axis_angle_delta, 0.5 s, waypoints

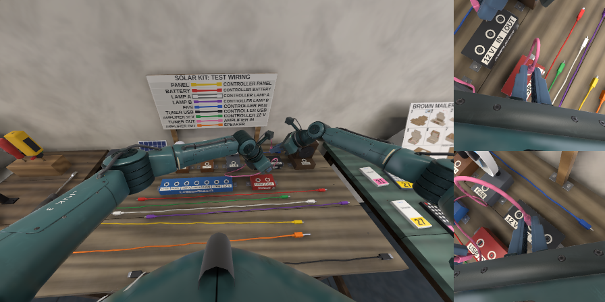R 627 -242 111, 41 52 -75, 79 -61 1, 8. L 517 -185 113, 21 -55 -81, -94 -34 -1, 9. Base. Camera 113 -4 570, 75 -3 -66, -5 -100 0

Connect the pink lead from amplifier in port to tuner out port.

right position: 0.0 0.0 -2.2; rotation: 0.90 -0.31 -0.32 3.9; gripper: 0.0
left position: -0.1 -0.6 -3.2; rotation: -0.96 -0.19 0.20 3.9; gripper: 0.0
base: 0.0 0.0 0.0
